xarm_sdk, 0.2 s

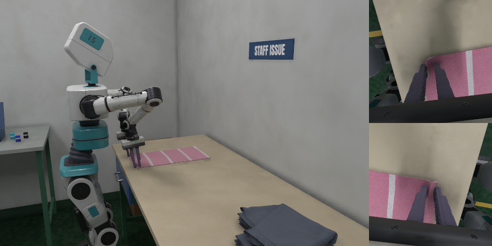R 287 -94 814, 12 0 -99, -99 0 -12, 18. L 287 130 814, 12 0 -99, 99 0 12, 18. Base. Camera -21 -1814 1441, 33 92 -21, 94 -34 -2
right.set_servo_cartesian([286.5, -93.9, 814.3, -173.2, 0.0, -89.9])
right.set_gripper_position(118)
left.set_servo_cartesian([286.6, 130.4, 814.4, 173.1, -0.2, 90.2])
left.set_gripper_position(122)
base.move(0.0, 0.0, 0.0)

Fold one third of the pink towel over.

right.set_servo_cartesian([291.0, -94.4, 811.3, -173.2, 0.0, -89.9])
right.set_gripper_position(85)
left.set_servo_cartesian([290.7, 131.3, 812.4, 173.0, -0.2, 90.2])
left.set_gripper_position(89)
base.move(-0.1, 0.1, 0.0)
